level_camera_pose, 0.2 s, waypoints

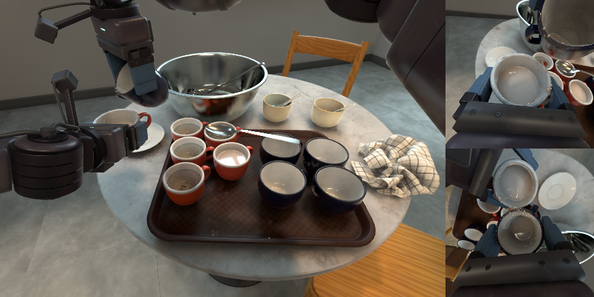R -165 174 407, 0 100 0, -70 -1 71, 75. L -205 265 366, 7 37 92, 100 -2 -6, 85. Camera 426, 0 65 76, 100 0 0
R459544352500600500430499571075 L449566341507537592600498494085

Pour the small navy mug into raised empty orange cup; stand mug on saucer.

R460544353494600495430499571065 L448566341506539592600499494075
